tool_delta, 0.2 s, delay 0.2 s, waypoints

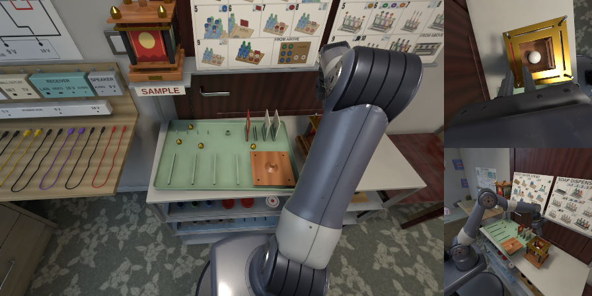R 403 479 568, 35 94 6, 16 0 -99, 21. Base. Camera 691, 0 78 62, 100 0 0

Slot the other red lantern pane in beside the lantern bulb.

R447500469511500468500 B500499500
